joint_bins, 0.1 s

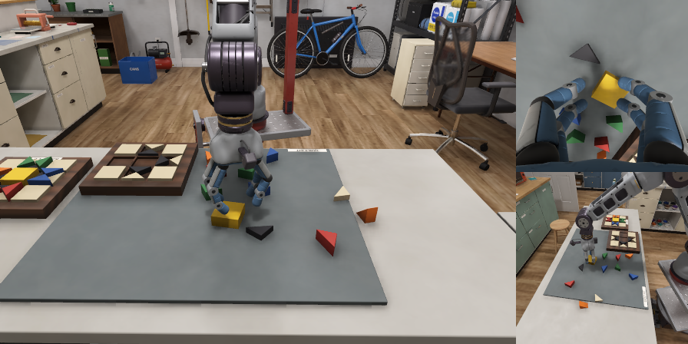R joints 14 33 96 0 51 71, 867 -139 66, 0 0 -100, 10 -100 0, 47, tips 18 -31 147, 18 31 147, -18 31 147, -18 -32 147. Torso joints 345. Camera 1404 -242 443, -83 22 -50, 26 97 0

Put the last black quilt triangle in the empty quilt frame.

126 130 125 128 129 101 53 128 131 128 128 125 128 128 126 128 128 131 128 128
